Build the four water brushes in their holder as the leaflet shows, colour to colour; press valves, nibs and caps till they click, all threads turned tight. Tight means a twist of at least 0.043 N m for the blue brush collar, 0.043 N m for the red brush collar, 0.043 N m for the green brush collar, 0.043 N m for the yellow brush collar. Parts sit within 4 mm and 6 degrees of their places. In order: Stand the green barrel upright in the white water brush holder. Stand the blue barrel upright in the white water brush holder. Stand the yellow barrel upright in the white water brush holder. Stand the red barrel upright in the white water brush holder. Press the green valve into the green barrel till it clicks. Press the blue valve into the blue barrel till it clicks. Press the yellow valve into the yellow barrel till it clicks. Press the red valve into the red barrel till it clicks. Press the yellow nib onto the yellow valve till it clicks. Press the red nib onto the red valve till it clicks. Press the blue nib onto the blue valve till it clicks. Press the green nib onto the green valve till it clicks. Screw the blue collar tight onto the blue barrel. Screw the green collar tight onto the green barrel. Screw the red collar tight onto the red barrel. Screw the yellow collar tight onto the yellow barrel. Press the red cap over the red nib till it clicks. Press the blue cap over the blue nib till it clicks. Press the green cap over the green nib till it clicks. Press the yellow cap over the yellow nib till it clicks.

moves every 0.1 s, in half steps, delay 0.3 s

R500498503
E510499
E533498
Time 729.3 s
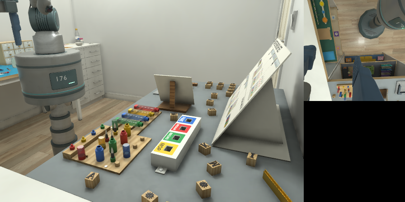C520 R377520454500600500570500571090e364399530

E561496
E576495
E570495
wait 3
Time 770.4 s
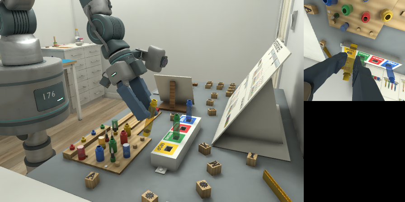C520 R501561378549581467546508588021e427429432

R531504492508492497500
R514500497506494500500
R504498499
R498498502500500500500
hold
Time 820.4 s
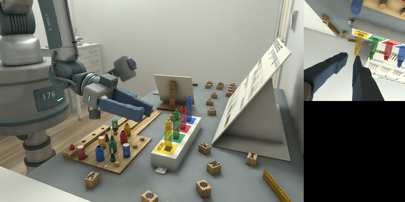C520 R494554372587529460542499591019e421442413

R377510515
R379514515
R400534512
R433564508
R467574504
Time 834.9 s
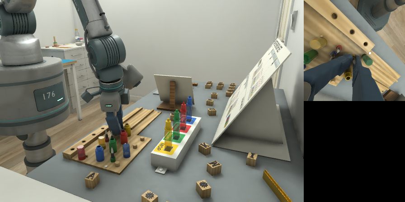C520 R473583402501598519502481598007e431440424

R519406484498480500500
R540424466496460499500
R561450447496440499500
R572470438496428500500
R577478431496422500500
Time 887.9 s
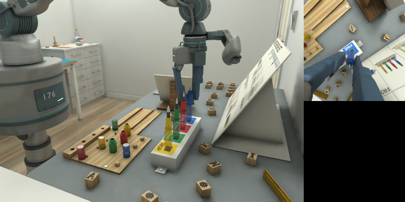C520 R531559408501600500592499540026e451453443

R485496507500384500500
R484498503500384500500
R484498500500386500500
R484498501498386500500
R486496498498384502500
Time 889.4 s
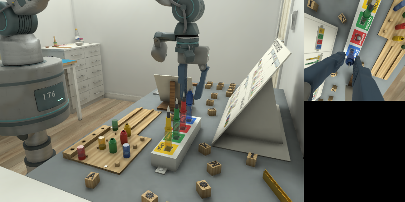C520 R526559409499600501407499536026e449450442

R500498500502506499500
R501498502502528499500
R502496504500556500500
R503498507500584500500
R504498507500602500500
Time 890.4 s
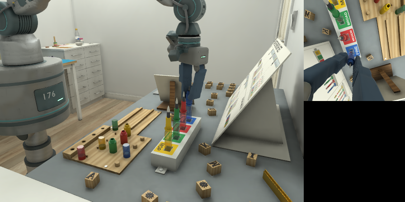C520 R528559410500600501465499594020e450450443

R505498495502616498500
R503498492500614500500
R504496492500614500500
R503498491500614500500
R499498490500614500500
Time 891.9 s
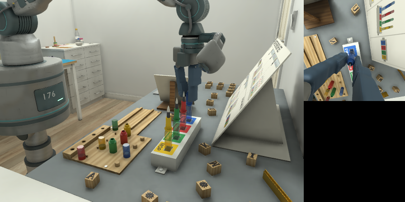C520 R530560405501600499553499415019e450453441

R494498502500546502500
R496498501500518502500
hold
R496498501500500500500
hold
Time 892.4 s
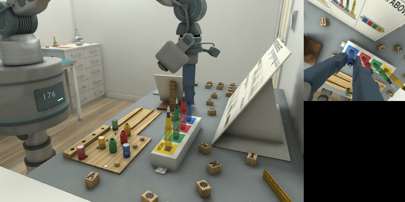C520 R528559405500600499478499402019e450452441

hold
R498496500500498500510
R498496500500494500507
R500496498500480500500
R501498496498460500500
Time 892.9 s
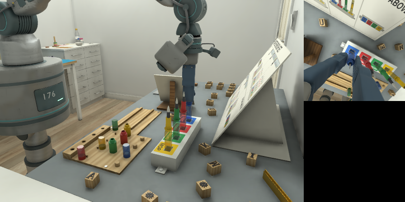C520 R528560405500600499478499402019e449452441

R505498495498430500500
R508496499500402500500
R510496502500388500500
R511498507498384500500
R509498509498384499500
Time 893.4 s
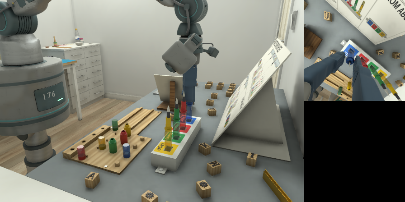C520 R529560404500600499515499401027e450453441

R506498512498384499500
R503498513500386500500
R503496514500386500500
R501498515500384500500
R498496514500384498500
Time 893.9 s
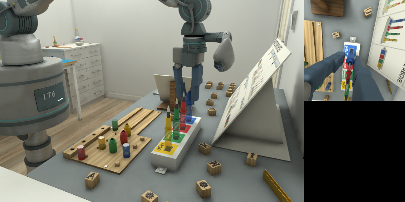C520 R531560406501600499592499462027e451454442

R493496513500384498500
R492496512500386500500
R490498510500386500500
R488498511500384500500
R485496507500384500500
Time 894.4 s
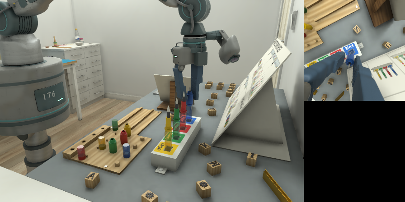C520 R531559409501600500587499550027e451453443

R485496505500384500500
R484498500500386500500
R484498499500386500500
R485498495498384500500
R487498495498386499500
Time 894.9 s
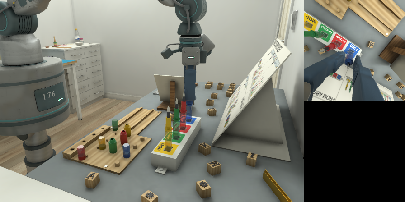C520 R529559411501600501502499600027e450451444

R491496492500396500500
R494498492499412501500
R498498494498446501500
hold
R498496501500498500500
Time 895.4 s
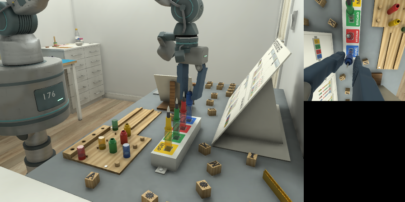C520 R526559409500600501413499550027e449449443

hold
R498496501500500500489
R498498501500502500500
R498498501500506500500
R499498503500528500500
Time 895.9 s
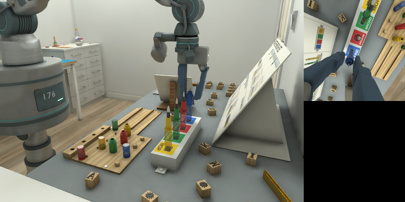C520 R526560409499600500406499535027e449450443

R502498506500556500500
R503498507502584499494
R506498506502604499500
R507498505500612500500
R508498503500614500500
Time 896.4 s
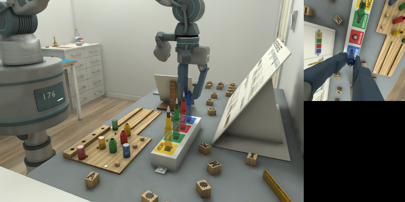C520 R527560409499600501419499559020e449450443

R508498502500614500500
R506498499500614498500
R506498498500614498500
R505498495500614500500
R506498493500614500500
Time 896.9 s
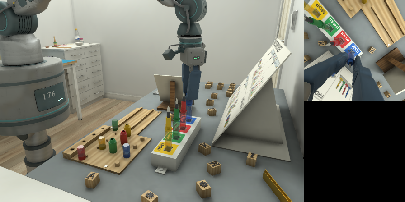C520 R529560410500600501495499600020e450451443

R504498492500614500500
R501498490500614500500
R499498490500614500500
R497498490500616500500
R495498491500616502500
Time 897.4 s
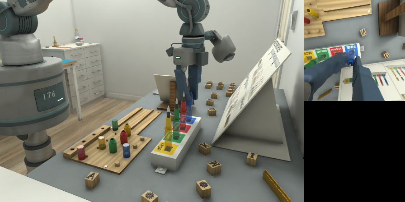C520 R531560409501600501587499549020e451453442

R492498490500614502500
R490498492500614502500
R489498494500614500500
R489498496500612500500
R489498498501606501500
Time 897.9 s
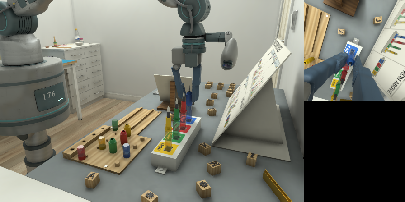C520 R531560406501600500587499451020e450454441

R488498500501596503500
R489498500501582503500
R489498502500566500500
R494498502500544500500
R496496502500524500500
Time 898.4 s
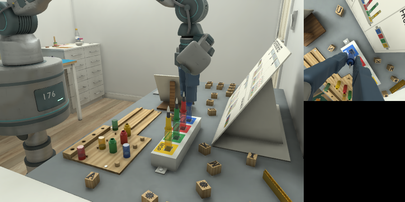C520 R528560405500600499514499401020e450453441

R496496502500514500500
R496496501500512500500
R496496501500512500500
R496498501500512500500
hold
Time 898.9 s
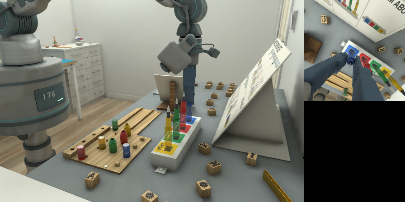C520 R528560405500600499485499401020e450452441

R498498500500504500500
hold
hold
R498496500500500500510
R498496500500500500506
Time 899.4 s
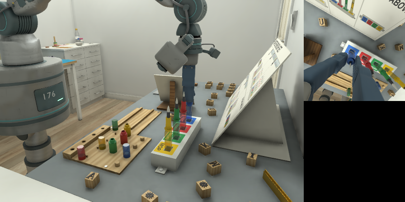C520 R527560405500600499478499402020e450452441

hold
hold
hold
hold
R498490500
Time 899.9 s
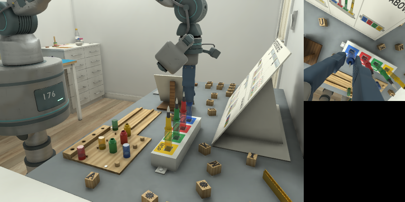C520 R527560405499600499478499402026e450452441

R496474501
R496450499
R496428499
R491430496500490500500
R479458491500472500500
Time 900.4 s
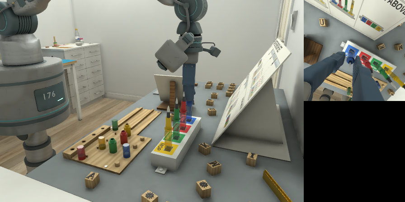C520 R528558405499600499478499402026e449451441

R464488483500446500500
R448506476500420500500
R437510470500402500500
R431514468500396502500
R432514469499394502500
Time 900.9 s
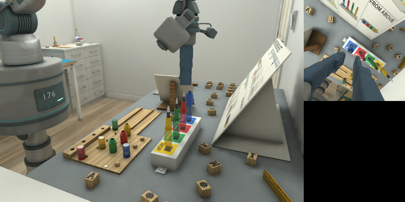C520 R524546403500600499497499400026e444443441

R435514470500394500500
R434512470500394500500
R434512469500394500500
R432514470498394501500
R433514470498396501500
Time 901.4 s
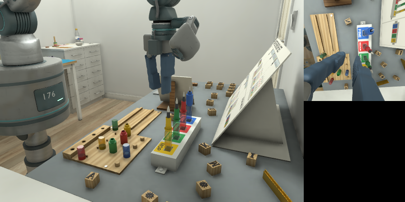C520 R506551394500600500582500443026e435435436

R433512469500396500500
R433512469500394500500
R435516469500394500500
R435522469499396502500
R443540473499410502500
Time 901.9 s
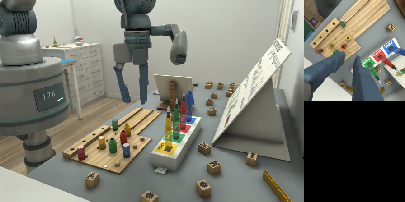C520 R491554387500600500597500524026e429431432

R456562482499432501500
R476568491500458500500
R489552497500482500500
R496526502
R497508504
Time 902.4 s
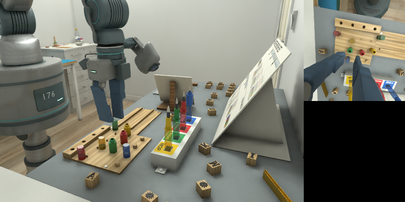C520 R476565379500600500546500589026e426434424

hold
hold
hold
hold
R500498504
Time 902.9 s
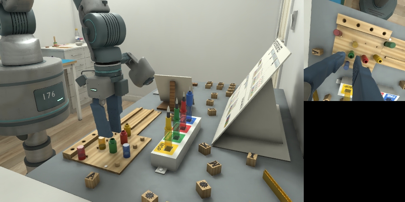C520 R475571379500600500542500591026e427436423

hold
hold
R499496503
hold
hold
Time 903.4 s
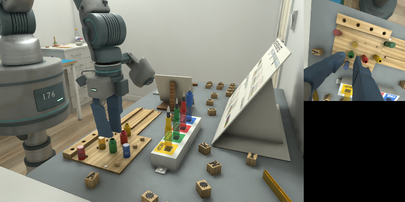C520 R475571379500600500542500591026e427436423

R501504502498498501500
R503512501
R503524501
R501532502
R498536501
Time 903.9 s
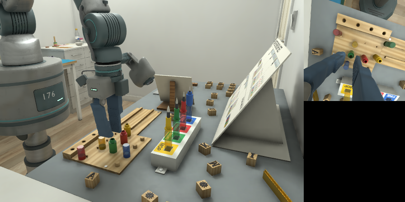C520 R475572379500600500541500591026e427437423

R498532501
R498522501
R498508501
R498500501
hold
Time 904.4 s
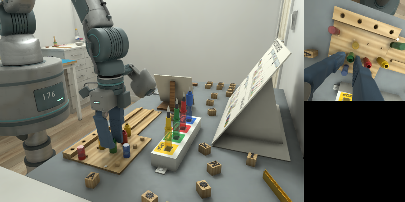C520 R475580379500600500541500591026e430442421

hold
R499498503500500500490
hold
hold
hold
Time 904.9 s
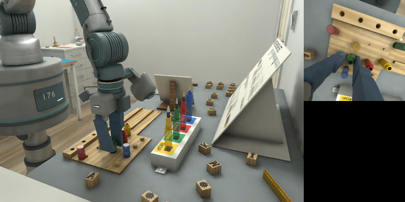C520 R475581378500600500541500591026e430443420

hold
R499496503500500500494
R499488503
R499472503
R499446503
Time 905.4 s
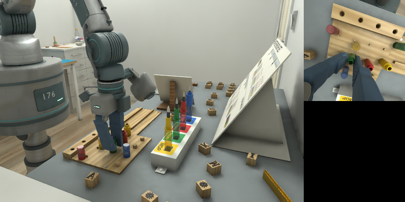C520 R475581378500600500541500591020e430443420

R499418503
R504396505500486500500
R514386507500462500500
R530396509500434500500
R541418510499410503500
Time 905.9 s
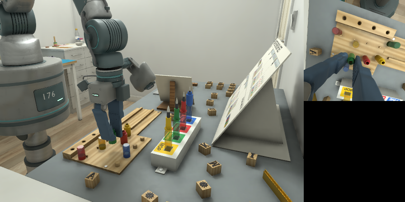C520 R475569378500600500541500591020e425434425

R548446509498394502500
R552468508500388502500
R550480506500388502500
R550484504499388502500
R551486503500388500500
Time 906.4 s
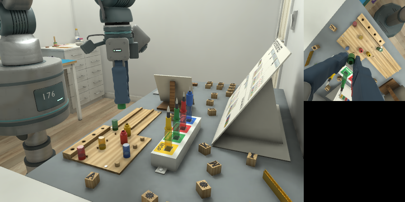C520 R483549380500600499481501598020e424428430

R552486502500388500500
R553484501500388500500
R555484497498388501500
R557486497498390500500
R558486498500392500500
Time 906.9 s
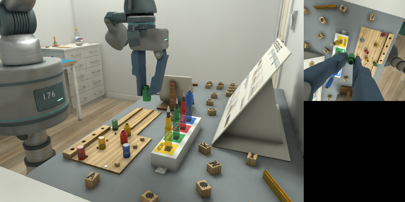C520 R498545380499600500404499528020e432435431

R549490500500408500500
R532500500500436500500
R516516500498466499500
R504534501
R499540502
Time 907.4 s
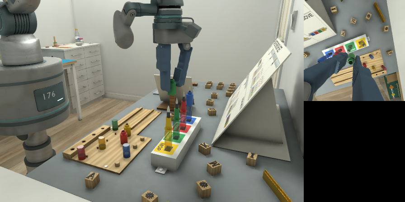C520 R512543379499600499419498442020e439445430

R499534502
R499518502
hold
hold
hold
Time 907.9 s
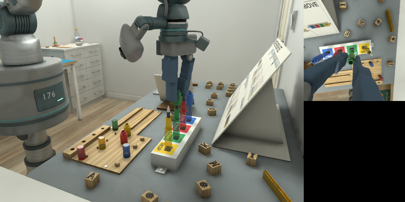C520 R514550379499600499424498435020e441448429

hold
hold
R499498504
R498500506502498501500
R498504506
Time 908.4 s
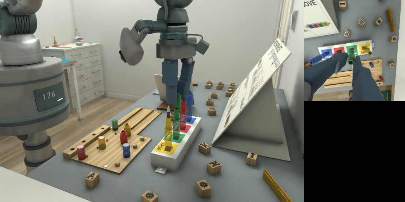C520 R514551379499600499424498435020e441449429

R497506503500500500500
R499508502
R497508503
R497510503
R499508502
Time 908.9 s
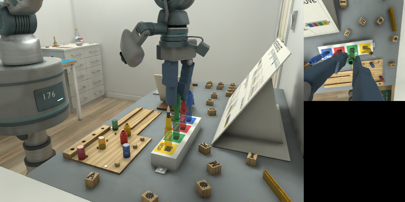C520 R514553379498600499425498434020e441450429

R499508502
R499508502
R497510503
R497510503
R497510503
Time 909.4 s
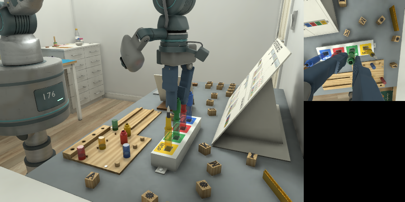C520 R514555379499600499424498435020e442451428

R499508502
R499508502
R497498503
hold
hold
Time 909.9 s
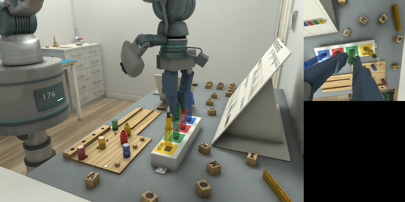C520 R514558379499600499424498435020e442452428

hold
hold
hold
R497498503500528500500
R496498505502558501500
